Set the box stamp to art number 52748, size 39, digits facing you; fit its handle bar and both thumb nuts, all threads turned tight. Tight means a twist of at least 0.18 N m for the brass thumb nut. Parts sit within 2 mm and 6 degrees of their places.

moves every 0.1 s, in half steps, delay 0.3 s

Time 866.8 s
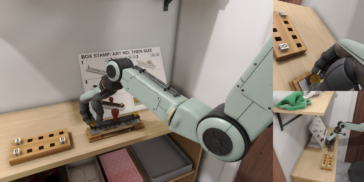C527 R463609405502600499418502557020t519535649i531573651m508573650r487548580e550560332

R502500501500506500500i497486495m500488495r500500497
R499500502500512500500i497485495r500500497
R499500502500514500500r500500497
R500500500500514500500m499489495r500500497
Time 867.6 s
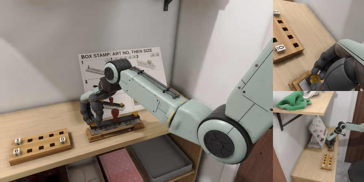C527 R463609405501600499425502566015t517538648i531572650m508571649r487549572e550561330

R501500503500514500500
R502500501500514500500r500502499
R502500501500514500500
R503500502500514500500t509523493
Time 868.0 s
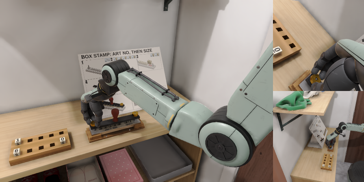C527 R463609405500600499433501574015t516538648i531572650m508572649r487550568e550561330

R503500502502514501500
R502500501503516499500
R503500499501516498500t511523493m499491496
R503500499500514500500m499492496
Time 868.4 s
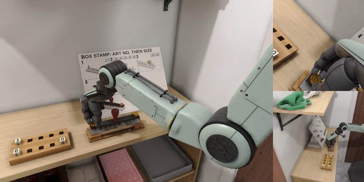C527 R463609405500600500440500580015t515538648i531572650m508571649r487552568e550561329

R500500500500514500500t511522493
R500500500500514500500
R500500500500514500500m500494497
R498500499500514500500
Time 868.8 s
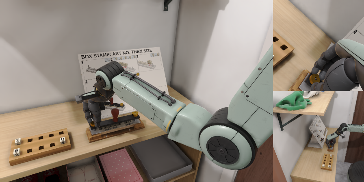C527 R463609405500600500448500586014t516538648i531573650m508570649r487552568e550561328

R498500499498514499500t512523493i497485495m500495498
R500500500498514499500
R500500500500516500500
R498500499500516500500
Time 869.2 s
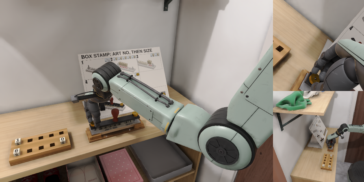C527 R463609405500600500457500590014t516538648i531573650m508569648r487552568e548561328

R500502500501514498500
R500502500501514498500t512522493
R500502500500514500500
R502502501500516500500
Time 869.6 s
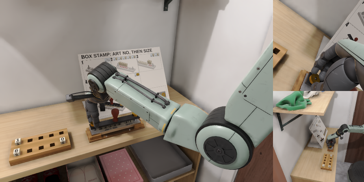C527 R463609405500600500467500594014t517538648i532573650m508570649r487552568e547560328

R502500501498516499500
R500500500498514499500
R500502500500508500500
hold
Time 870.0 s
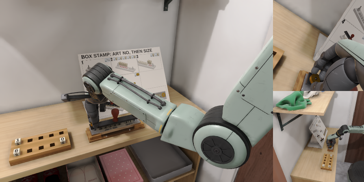C527 R463609405500600500477500597015t517538648i532573650m508571649r487552568e545560328

hold
hold
R499500502498498499500t506511497i498492498m500497499
R497500501497494498500t499500500i501500500m500501500
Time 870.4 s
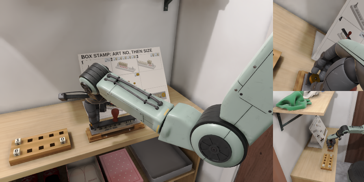C527 R463609405500600500482500598015t518538648i532574650m508570649r487552568e545560329

R496500502498488499500i500501500
R497498501499482502500t500499500m500501500
R497498501500470500500i500501500m500502500
R497498501500456500500t501500500i500501500
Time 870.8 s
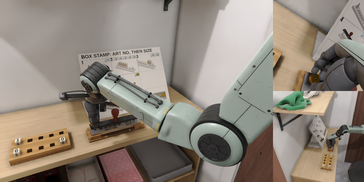C527 R463609405501600499475502597018t516536649i532575651m508571649r487552568e545560329

R499498502500450500500t501496500i500505500m500506500r500500501
R499500502500450500500t502495499m500509500r500498505
R500500500500448500500t502495500i499504500m500508501r500497508
R500500500499450502500t502499500m500503501r500497508
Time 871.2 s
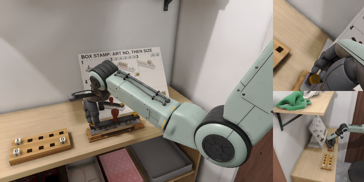C527 R463609405501600499448502586022t517534649i532576651m508574649r487552568e548561329

R502500501499458502500t501501500i499500499r500499506
R502500501500470500500r500500504
R500500500500484500500
hold
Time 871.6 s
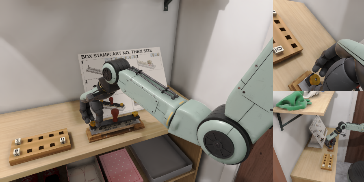C527 R463609406502600499419502559030t519531648i531580650m508580650r487549578e550560332

Rr500500501
hold
Ri500499500m500498500
Rt500504500i500496500m500495500
R501502498t500507500i500493500m500492500
R501502498500502500500t500510500i500491500m500495500
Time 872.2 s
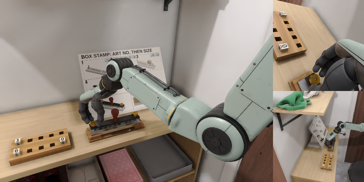C527 R463609406502600499417502556029t519531648i531580650m508580650r487549580e550560332

Rt500502500i500496500m500495500
Rt501504499i499499499m500498499
Rt502514495i498494497m500493496r500500497
R500502500500502500500t503525491i498488495m499489494r500500496
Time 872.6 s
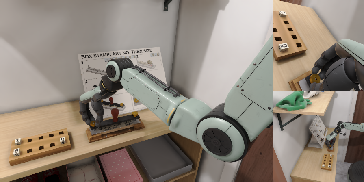C527 R463609405502600499417502556019t519536649i531574650m508573650r487549580e550560332

Rm499490495
R500498500500506500500t502517495i499492498m499494498r500500497
R500498500500512500500m500494498r500500497
R500498500500514500500r500500497
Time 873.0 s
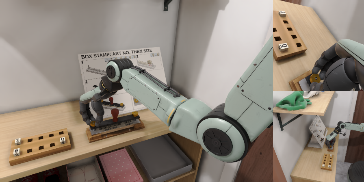C527 R463609405502600499418502558015t519538648i531574649m508571648r487549576e550560332

R500500500502514501500t503518494i498490497m500493497r500500497
R500500500502514501500t504517495i498491497m500494497r500501497
R500500500500514500500t504518494i498490497m500493497r500501497
R499500502500514500500t505521493i498489496m500491496r500501497
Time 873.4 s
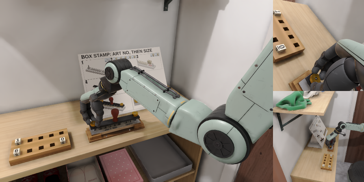C527 R463609405501600499424501565016t518538648i531574650m508571649r487549573e550561331

R502500501500514500500t506524492i498488496m499490496r500501497
R502500501500514500500t507525491i497487495m499489495
R502500501500514500500r500502499
R500500500502514501500m500491496
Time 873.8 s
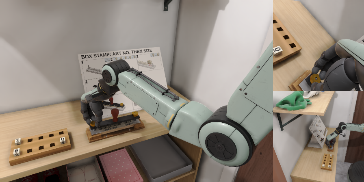C527 R463609405501600499432501573015t517538648i531574649m508571649r487550568e550561330

R500500500502514501500
R502500501500514500500
R500500500500514500500t509525491
R500500500500514500500
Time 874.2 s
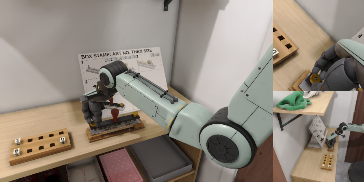C527 R463609405500600500440500580015t516539647i530574649m508571649r487552568e550561329

R500500500500514500500
R500500500500514500500t511524491
R500500500500514500500
R500500500500514500500
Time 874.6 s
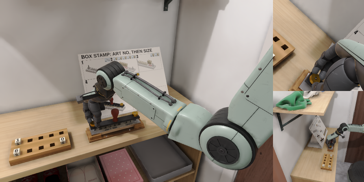C527 R463609405500600500447500585014t515539647i530574649m508571649r487552568e550561328

R500500500501516498500
R498500499501516498500t512524492i497485495
R498500499500514500500
R500500500498514499500
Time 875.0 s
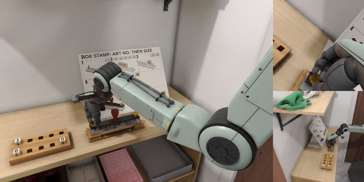C527 R463609405500600500458500591013t515540647i531575649m508569648r487552568e549561328

R500500500498514499500t514524492
R497500498500514500500t514524491i498483494m499495498
R496500500500514500500
R494500499500514500500m500499500
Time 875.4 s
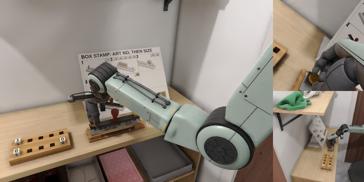C527 R464609405500600500466500594012t516540647i530575650m508566647r487552568e548561328

R494500499500514500500
R494500499500514500500
R493500500500514500500t514522492i496483494m500501500
hold
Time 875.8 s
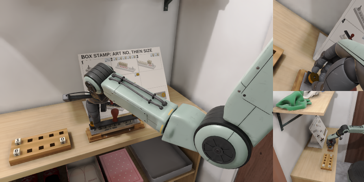C527 R464609405500600500476500597010t516541647i532575650m508565647r487552568e546560328

R495500501
hold
hold
R495498501497498501500t507511497i498491497
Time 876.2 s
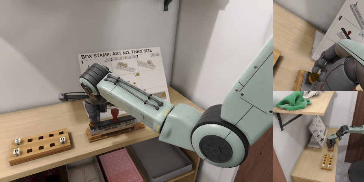C527 R464609405500600500482500598011t517540647i531575650m507566647r487552568e545560328

R495498501496492500500t499500500i500499500
R493498503498486499500t500499500i500501500m500501500
R495498501500482500500
R495498501500468500500t501500500i500501500m500503501
R493498500499454502500i500501500m500503501
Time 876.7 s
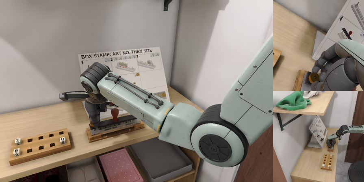C527 R464609405500600498478502598014t516538648i531576650m507566647r487552568e545560329

R493498500499450502500t501497500i500505500m500508501r500500501
R497498501500448500500t503496500i500504500m501512502r500498505
R498500499500448500500t504496500m501514502r500497508
R500500500499450502500i499499500m501509502r500497508
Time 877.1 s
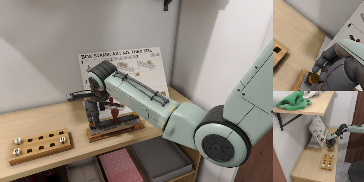C527 R463609405501600498449502586019t516535648i531578650m507569647r487552568e548561329

R502500501499458502500m500502501r500499506
R502500501500470500500t500500501r500499504
R500500500500484500500m500498500
R500500500
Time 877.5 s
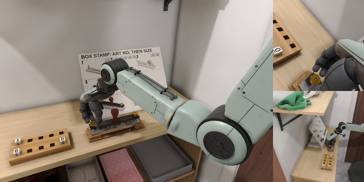C527 R462609405502600499423502564031t520532648i531580650m508582649r487549576e550560332

Rr500500501
hold
Rt500503500i500498500m500499500
Rt500506500i500495500m500495500
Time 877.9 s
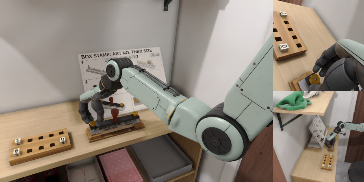C527 R463609405502600499417502556029t520532649i530580650m508580650r487548580e550560332

R501502498500502500500m500492500
Rt500506500i500495500m500495500
Rt500500499i500499500m500495500
Rt500506498i500497499m500498499
Rt501516495i499492497m500493497r500501497
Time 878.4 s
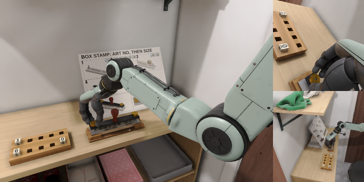C527 R463609405502600499417502556020t519536649i531576650m508574650r487548580e550560332

R500500500500502500500t503527491i498487496m499489495r500500496
Rt504530489i498486495m499488494
R500500500500506500500t503526491i498488496m499490496r500500497
R499500502500512500500t503521494i498489497m500493497r500500497
R499500502502514501500t503524492i498488496m500492497r500500497
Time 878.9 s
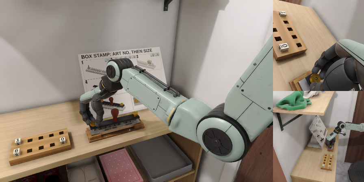C527 R463609405502600499418502557015t519539648i531574650m508572649r487548576e550560332

R499500502502514501500t504521493i498490497m500493497r500500497
R500500500500514500500t505524491i498488496m500492496r500501497
R499500502500514500500t506526491i497487496m500490496r500501497
R501500503502514501500t506527490i497487495m500490495r500501497
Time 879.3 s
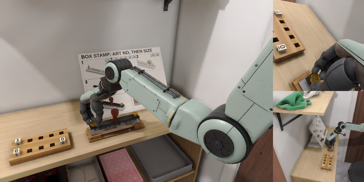C527 R463609405501600499423501564015t518538648i531574650m508572649r487548573e550561331

R502500501502514501500t507527490r500501497
R502500501500514500500
R501500503500514500500
R499500502500514500500t508527490i497485495m499489495r499502499
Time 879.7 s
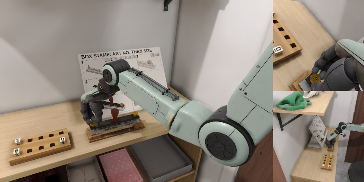C527 R463609405500600500430501571015t517539648i531574650m509572649r487550569e550561329

R500500500502514501500t509527490
R500500500502514501500
R500500500500514500500
R502500501500514500500
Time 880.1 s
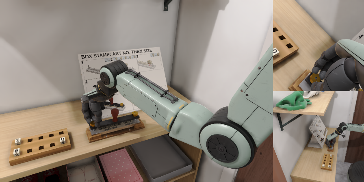C527 R463609405500600499438501578015t516539648i531574649m508571648r486551567e550561329

R500500500500514500500t511527490
R500500500500516500500
R500500500500516500500
R500500500501514498500t512527490i497484494m499492497
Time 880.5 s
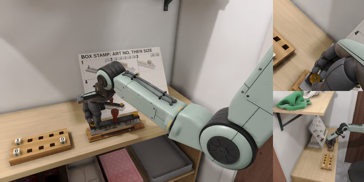C527 R463609405500600500446500584014t516540648i531575650m508571648r486552567e550561328

R497500501501514498500
R499500502500514500500
R500500500500514500500t514526491m500494498
R500500500500516500500
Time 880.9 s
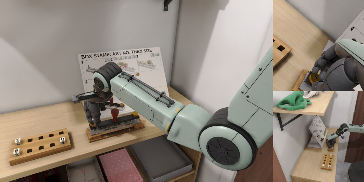C527 R463609405500600500456500590013t515540648i531574650m507569648r486552567e549561328

R500500500500516500500
R498500499498514499500t515525491m500495497
R497500501498514499500t515524492i497484495m500496498
R496500500500514500500t515523492m500498499
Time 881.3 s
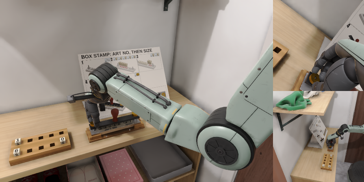C527 R464609405500600500465500594013t515540648i531575650m508568648r486552567e548561328

R494500499500514500500m500499500
R494500499500514500500t514522492m500501500
R495500501500514500500
R495500501i497484494
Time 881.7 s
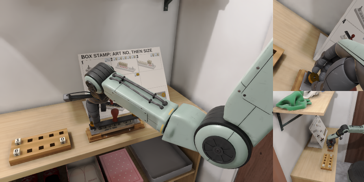C527 R464609405500600500476500597012t517540648i531576650m508566647r486552567e546560328

hold
R495500501500502500500i497483494m500499500
Rt513523492
hold
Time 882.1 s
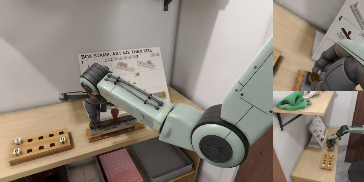C527 R464609405500600500482500598013t518540648i531576650m508568647r486552567e545560328

Rt510518494i498487496
R495500501497496501500t504506499i499495499
R495500501497492501500t500499500i500501500m500501500
R493498503497486501500
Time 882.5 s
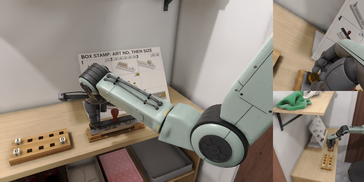C527 R464609405500600500482500598013t518540648i531576650m508568647r486552567e545560328

R495498501498480499500t501500500i500501500m500502500
R495498501500468500500t501500500i500501500m500502500
R496498500500456500500t502499499i500503500m500504500
R497498501500450500500t502496499i500505500m500509501r500498503
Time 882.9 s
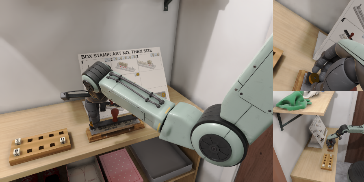C527 R463609405501600498473502596017t517537649i531577650m508569647r486552567e545560329

R499500502499448502500t503496500i500503500m501511502r501497507
R500502500499448502500t502496500m501509502r501497508
R500502500502450501500t501499501i500499500m500503502r501498508
R501500498500460500500m500500501r500499506
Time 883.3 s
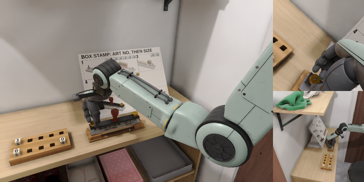C527 R463609405502600498440502580027t519533648i531581650m508577648r486550570e549561330

R503500499499470502500m500499500r500500504
R500500500499484502500
hold
hold
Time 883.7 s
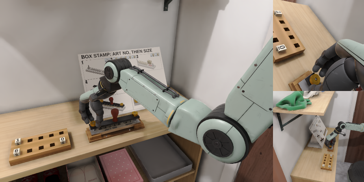C527 R463609405501600499417501556029t520532649i531580650m508580650r487548579e550560332

R500500500500500500500
hold
Rt500503500i500498500m500499500
Rt500506500i500494500m500495500
R501502498500502500500m500492500
Rt500506500i500494500m500495500
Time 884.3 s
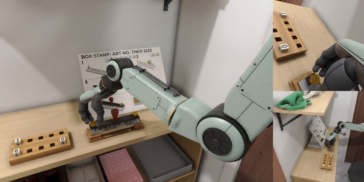C527 R462609405501600499417501556029t520532649i531580650m508580650r487549579e550560332

R500500500t500500499i500494500m500495500
Rt500506498i499497499m500498499
Rt502517495i498492497m499493497r500500497
R500500500500502500500t503527491i497489495m499491495r500500496
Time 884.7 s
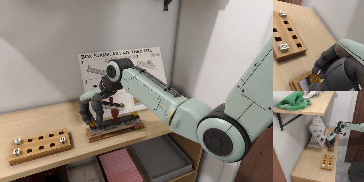C527 R463609405501600499417501556019t519535649i532574651m508573650r487549579e550560332

R500500500m499491496
R500500500500506500500t503526491i498488496m500491496r500500497
R499498502500512500500t504528490i498486495m500489495r500500497
R501498503500514500500t504528490i498485495r500500497
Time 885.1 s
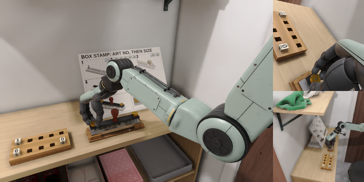C527 R463609405501600499418502557016t519538648i531574650m507572649r487549576e550560332

R501500503502514501500r500501497
R500500500502514501500r500501497
R502498501500514500500
R501500503500514500500t506527490i497486495r500501497
